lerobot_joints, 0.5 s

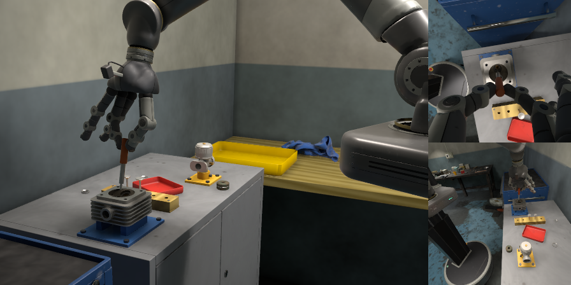R joints -2 41 38 90 -30 60 13, 573 354 204, -5 24 -97, 98 18 0, 9, tips 0 -17 175, 30 100 175, 0 15 178, -30 104 173. Torso joints 887. Camera -292 918 436, 70 -68 -22, -69 -72 2
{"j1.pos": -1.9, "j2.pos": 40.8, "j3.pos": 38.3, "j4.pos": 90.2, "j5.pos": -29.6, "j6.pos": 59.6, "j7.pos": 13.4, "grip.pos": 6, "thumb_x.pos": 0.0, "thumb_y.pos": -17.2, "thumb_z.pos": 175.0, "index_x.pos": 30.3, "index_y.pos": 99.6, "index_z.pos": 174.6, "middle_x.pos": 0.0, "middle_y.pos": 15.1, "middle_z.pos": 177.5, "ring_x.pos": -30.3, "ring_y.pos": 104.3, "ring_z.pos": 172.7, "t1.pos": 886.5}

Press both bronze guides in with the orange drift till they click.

{"j1.pos": -21.5, "j2.pos": 39.1, "j3.pos": 26.3, "j4.pos": 84.4, "j5.pos": -46.9, "j6.pos": 72.3, "j7.pos": 24.8, "grip.pos": 0, "thumb_x.pos": 0.0, "thumb_y.pos": 3.2, "thumb_z.pos": 166.3, "index_x.pos": 30.3, "index_y.pos": 99.3, "index_z.pos": 174.8, "middle_x.pos": 0.0, "middle_y.pos": -16.4, "middle_z.pos": 160.9, "ring_x.pos": -30.3, "ring_y.pos": 108.2, "ring_z.pos": 169.8, "t1.pos": 886.6}
